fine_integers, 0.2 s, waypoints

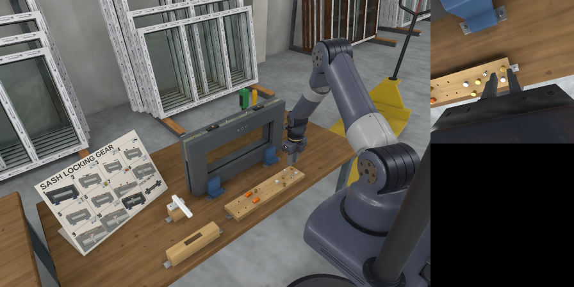R 487 -179 808, -1 0 -100, 0 -100 0, 24. Base. Camera -145 659 1629, 68 -46 -57, -59 -81 -6
48736,-17868,80804,-31377,-35,160,2375,0,0,0

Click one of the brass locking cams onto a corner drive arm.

48865,-17947,80580,-31379,-33,113,2375,12,-19,0
